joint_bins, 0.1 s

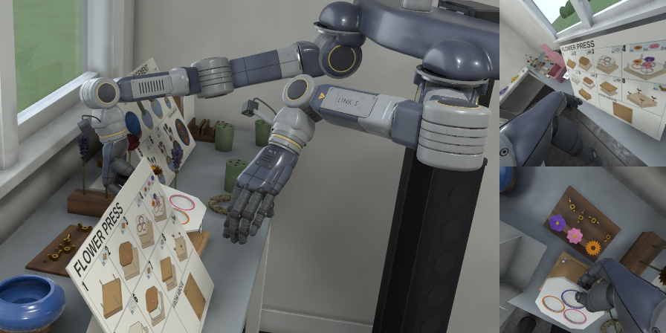R joints 15 76 -71 33 83 -99 52, 561 -117 120, -68 50 -54, 46 -29 -84, 0, tips 15 39 124, 23 53 125, 6 52 125, -10 43 56, -22 42 51. L joints 50 97 -92 120 58 -92 104, 451 211 211, 1 -1 -100, -84 -54 0, 96, tips 15 12 123, 21 -106 124, 4 -106 125, -13 -107 122, -28 -104 102. Torso joints 592. Base. Camera 879 1170 730, -37 -85 -37, -93 36 9

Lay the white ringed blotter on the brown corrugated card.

127 127 120 125 133 134 125 0 128 128 128 128 128 128 128 128 128 128 128 128 128 128 128 128 128 128 128 128 128 128 255 128 128 128 128 128 128 128 128 128 128 128 128 128 128 128 129 128 128 128
